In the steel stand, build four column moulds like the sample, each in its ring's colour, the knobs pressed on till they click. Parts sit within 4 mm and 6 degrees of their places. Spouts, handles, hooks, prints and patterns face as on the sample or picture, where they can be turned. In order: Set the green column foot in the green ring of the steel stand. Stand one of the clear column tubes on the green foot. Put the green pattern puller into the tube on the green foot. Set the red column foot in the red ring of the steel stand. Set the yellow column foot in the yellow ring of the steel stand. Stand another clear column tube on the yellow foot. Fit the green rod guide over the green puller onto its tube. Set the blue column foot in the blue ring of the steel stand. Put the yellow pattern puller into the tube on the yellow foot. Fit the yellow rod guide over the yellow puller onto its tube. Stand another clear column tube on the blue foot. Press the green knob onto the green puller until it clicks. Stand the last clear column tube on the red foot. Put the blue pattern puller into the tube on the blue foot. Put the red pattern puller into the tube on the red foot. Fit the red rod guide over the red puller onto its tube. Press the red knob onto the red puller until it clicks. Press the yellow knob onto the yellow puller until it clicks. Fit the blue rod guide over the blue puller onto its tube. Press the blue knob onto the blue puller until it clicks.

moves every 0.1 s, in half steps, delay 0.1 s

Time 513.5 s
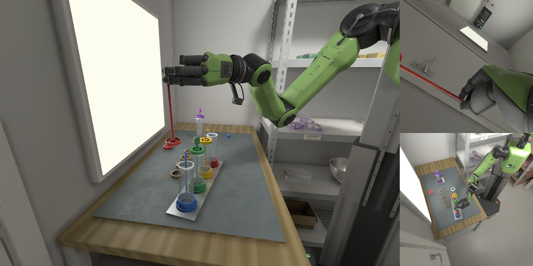C519 R486501360401499513487498401001t515538624i524553626m506555625r490541559e581535425

R515490517 B452503439
B449503436
R501500496 B450503438
B456502444
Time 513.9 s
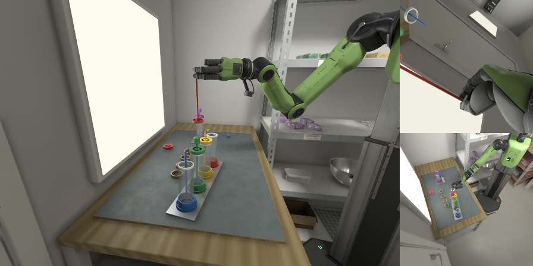C519 R504500411405498532468498405001t515538624i524553626m506555625r490541559e607535454

B466502456
R496500497 B478501471
R493502493 B491501490
hold
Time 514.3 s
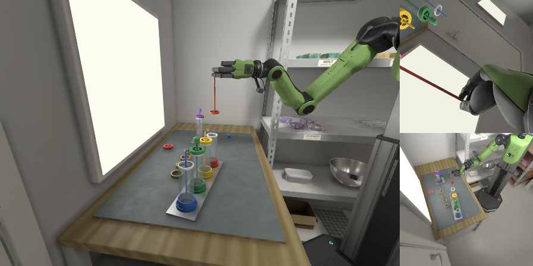C519 R516500433409498541459497409001t515538624i524553626m506555625r490541559e622536466

hold
hold
hold
R505498503
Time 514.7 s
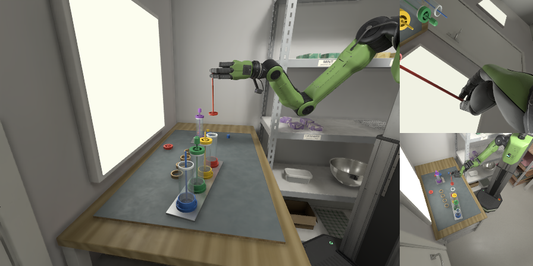C519 R514500431409498541459498409001t515538624i524553626m506555625r490541559e621535465

R500500498
hold
hold
hold
